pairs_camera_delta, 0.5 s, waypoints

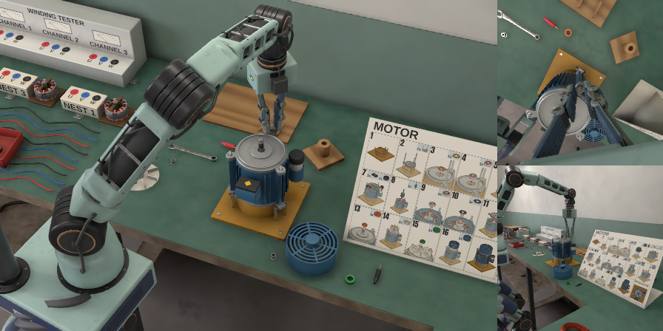R 54 -99 1679, 2 69 72, 92 -30 25, 16. Camera 1358, -2 -69 -73

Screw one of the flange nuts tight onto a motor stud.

position x=+1 y=+1 z=+1 rotation rx=-1.1 ry=-32.8 rz=-34.6 grip=-16
